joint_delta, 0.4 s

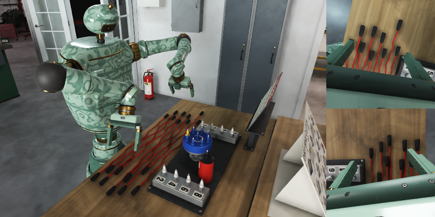R joints 124 44 -129 129 117 -109 17, 395 -293 184, 11 -47 -88, -99 -16 -4, 110. L joints 109 45 -109 125 132 -128 37, 386 265 186, -1 44 -90, 100 5 2, 110. Torso joints 338. Base. Camera 897 -833 709, -45 77 -46, 87 50 -2

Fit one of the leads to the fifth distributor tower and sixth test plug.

R485507499480558498558500 L481509502502476494472500 T502 B500500500
